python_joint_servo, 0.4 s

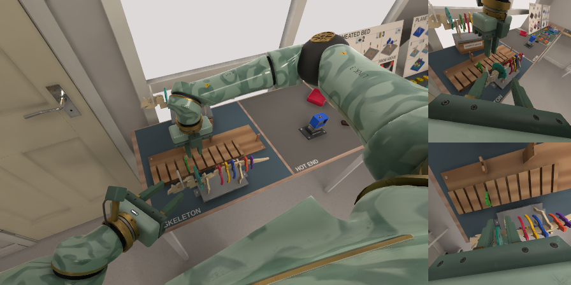R joints 85 33 -106 98 -124 85 -132, 440 -149 143, -1 0 -100, -10 -100 1, 24. L joints 54 39 -98 131 6 -48 74, 323 -32 195, 45 -77 -45, -87 -50 0, 50. Torso joints 453. Base. Head -28 52. Camera 99 -36 643, 54 -29 -79, -48 -88 0
right.servo_j([1.484, 0.574, -1.847, 1.708, -2.165, 1.484, -2.296])
right.gripper.move(0.024)
left.servo_j([0.936, 0.683, -1.712, 2.286, 0.108, -0.837, 1.292])
left.gripper.move(0.050)
torso.move(0.453)
base.move(0.000, 0.000, 0.000)
head.move(-0.497, 0.906)

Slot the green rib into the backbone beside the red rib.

right.servo_j([1.397, 0.430, -1.840, 1.442, -2.135, 1.405, -2.381])
